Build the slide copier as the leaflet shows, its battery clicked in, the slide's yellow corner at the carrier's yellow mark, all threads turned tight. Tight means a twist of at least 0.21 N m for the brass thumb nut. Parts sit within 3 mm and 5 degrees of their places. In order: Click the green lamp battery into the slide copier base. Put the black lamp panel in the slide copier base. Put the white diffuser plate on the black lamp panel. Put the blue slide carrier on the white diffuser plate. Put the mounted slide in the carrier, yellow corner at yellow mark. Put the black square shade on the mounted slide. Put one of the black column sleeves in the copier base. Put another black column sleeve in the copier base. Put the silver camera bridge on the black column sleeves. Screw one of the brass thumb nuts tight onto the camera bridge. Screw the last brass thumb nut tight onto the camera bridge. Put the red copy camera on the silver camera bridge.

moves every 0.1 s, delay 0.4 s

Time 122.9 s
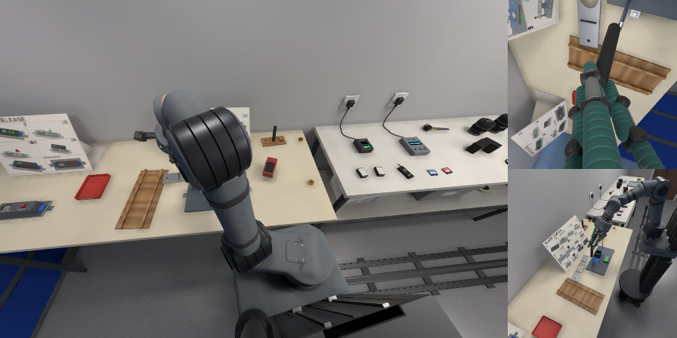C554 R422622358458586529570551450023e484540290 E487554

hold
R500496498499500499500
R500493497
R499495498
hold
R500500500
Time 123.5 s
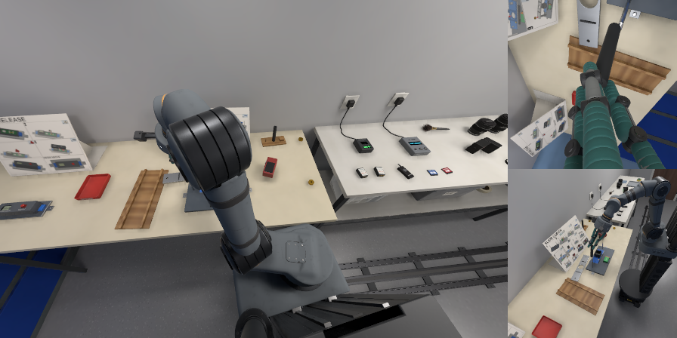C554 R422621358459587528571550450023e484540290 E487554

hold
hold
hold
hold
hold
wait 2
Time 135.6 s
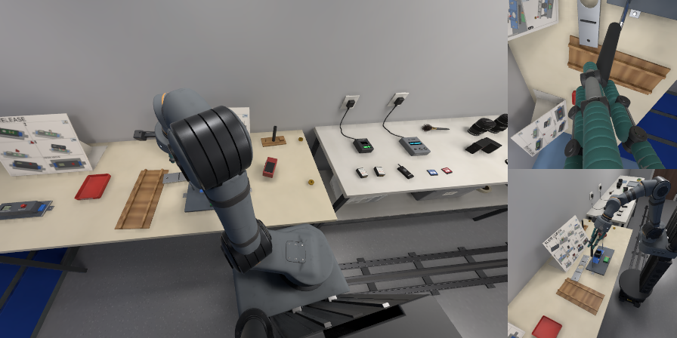C554 R422622358458586529570551450022e484540291 E487554

hold
hold
hold
hold
hold
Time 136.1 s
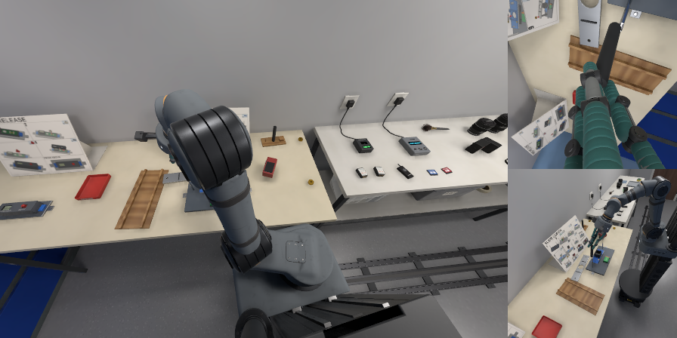C554 R422622358458586529570551450022e485540290 E487554

hold
R499497497
R499494495
R499494496
hold
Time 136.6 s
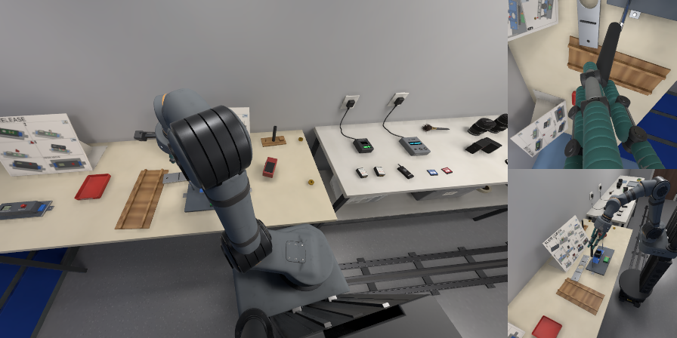C554 R422622358459586529571550450022e485540291 E487554

hold
hold
hold
hold
hold
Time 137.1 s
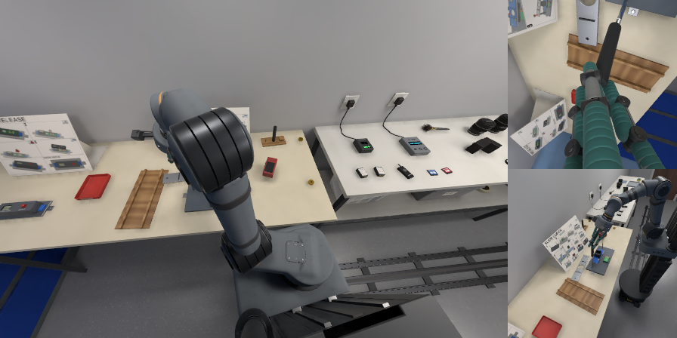C554 R422620357459586529571550450022e485539289 E487554

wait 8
R500501500499500500500
R500502500
R500503500
R500504500
R500505500
R500506500
R501505500
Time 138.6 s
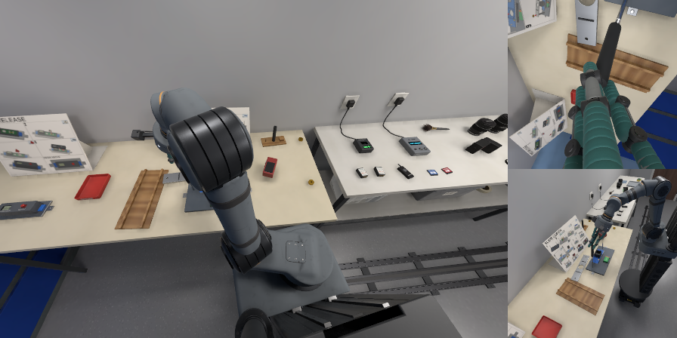C554 R422620357459587528571550450022e485540290 E487554

R501505500
R500505500
R500505500
R500505500
R500505500
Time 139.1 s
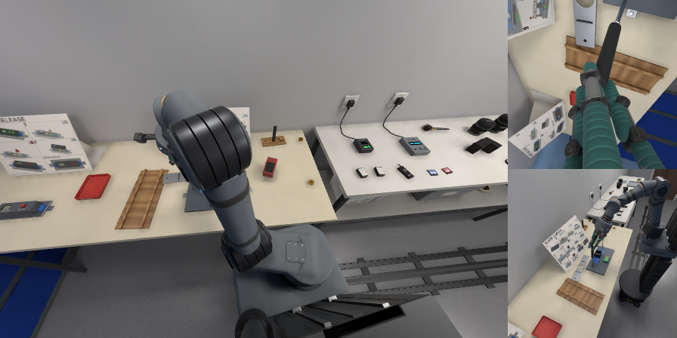C554 R422623357458587528570550450022e484540290 E487554

R500504500
R500504500
R500504500
R500500500
hold
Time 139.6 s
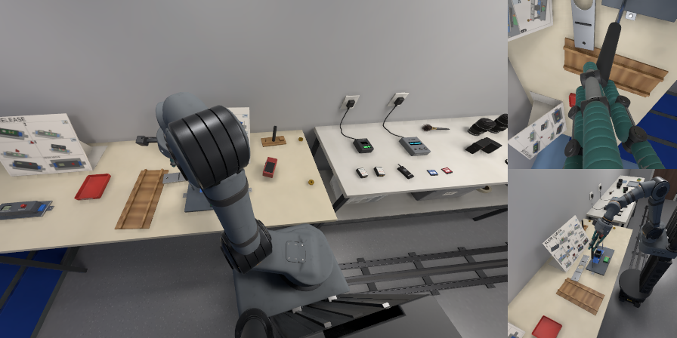C554 R422626357458587528570550450022e484540291 E487554

hold
hold
hold
hold
hold
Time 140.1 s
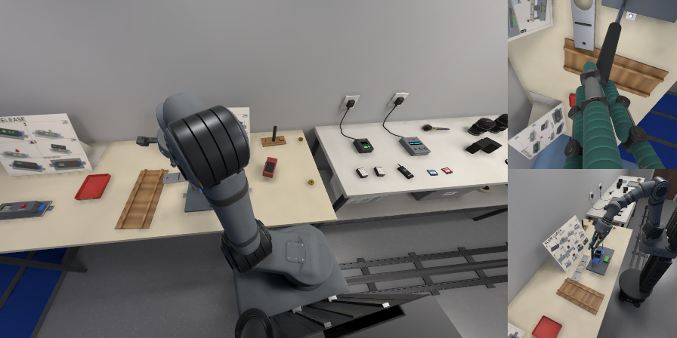C554 R422626357459587528571550450022e484540291 E487554

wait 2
R500501500
R499502500
R499503500
R500503499
hold
R501502499
R501502500
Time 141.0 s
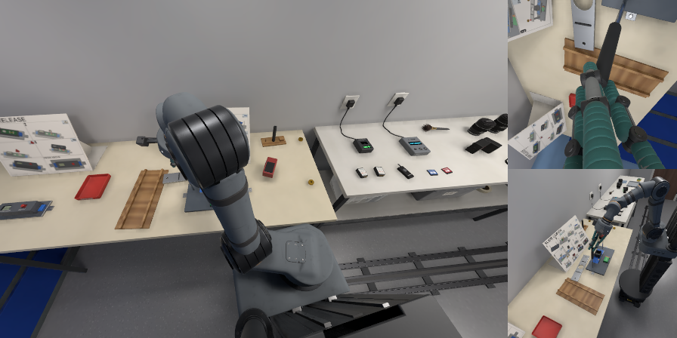C554 R422626357459587528570550450022e483540291 E487554

R501503501
R501503502
R500502502
R499502502
R499502501
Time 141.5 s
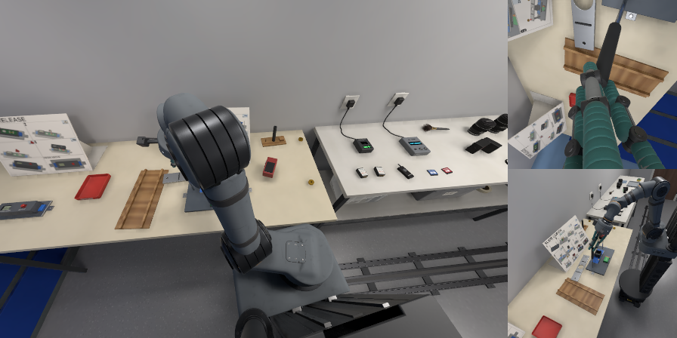C554 R422626357458586528570551450022e484540291 E487554

hold
R500503500
R500502500
hold
hold
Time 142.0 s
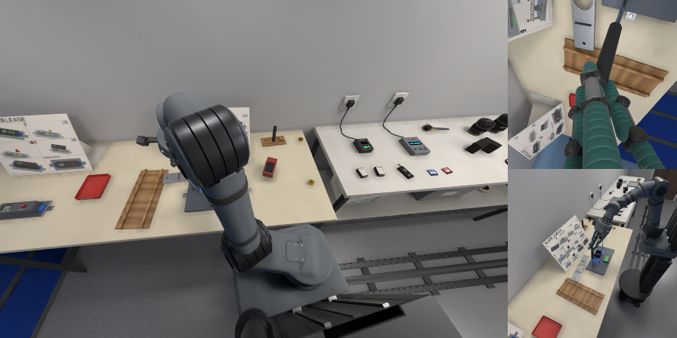C554 R422626357458587528570550450022e483540292 E487554

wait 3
R499503500
R499503499
R499502498
R500502498
R502503499
hold
R502502501
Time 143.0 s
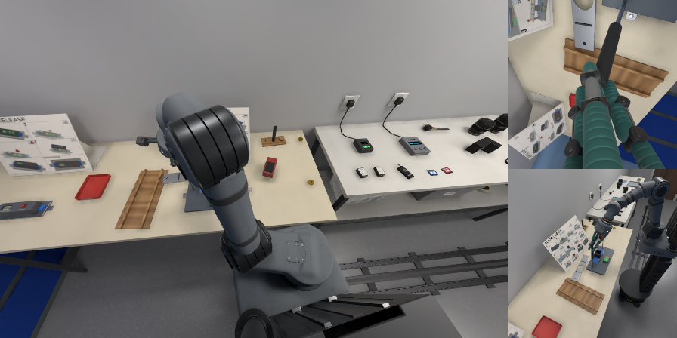C554 R421626357458586528570550450022e483540291 E487554

R501500502
R500501503
R499502502
R498502502
R499502500
